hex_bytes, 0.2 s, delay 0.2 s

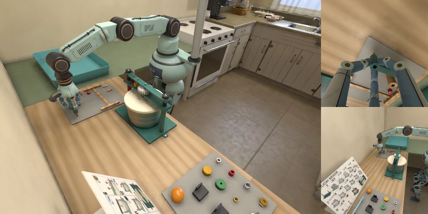R -415 586 654, 0 100 0, -66 0 75, 16, tips 0 -15 145, 14 8 146, -15 8 146. Base. Camera 661, 5 64 76, 100 -7 0

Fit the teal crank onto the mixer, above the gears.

74D7886687FC8024E7FF380080E7FF7F37FA7F38137FA7F3800800800
